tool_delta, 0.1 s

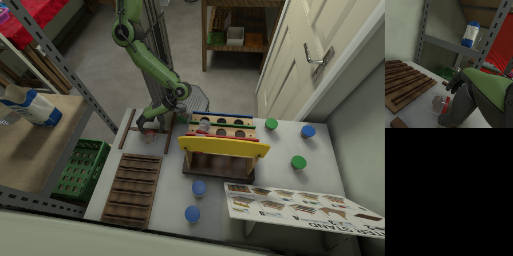R -216 680 408, -25 91 -34, -95 -30 -9, 56, tips 15 11 124, 24 82 126, 6 82 125, -10 40 66. Base. Camera 741, -5 85 52, 100 6 0

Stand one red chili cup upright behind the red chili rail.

R500501503500500501501t499500499i500500500m500500500r500500500 B500500500
